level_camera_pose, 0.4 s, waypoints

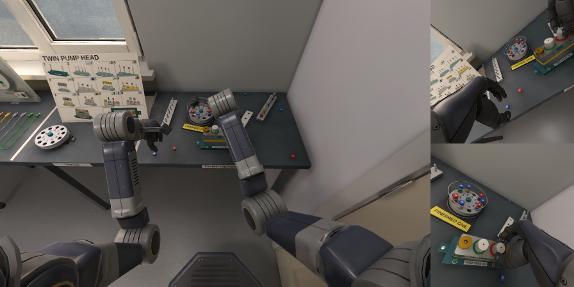R 44 525 493, -1 100 0, 34 1 94, 18, tips 14 30 124, 24 63 125, 7 63 126, -10 40 62, -21 40 56. L -210 503 391, 0 100 -1, -1 -1 -100, 29, tips 15 -25 124, 24 -69 125, 6 -69 126, -10 -40 66, -22 -39 60. Base. Head 0 52. Camera 636, 0 79 61, 100 0 0
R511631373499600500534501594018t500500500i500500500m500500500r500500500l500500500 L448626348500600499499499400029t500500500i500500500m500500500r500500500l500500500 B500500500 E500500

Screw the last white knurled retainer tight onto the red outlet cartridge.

R511631373500600500558500582019t499499500i500502500m500502500r500500501l500499501 L447626348i500501500m500501500
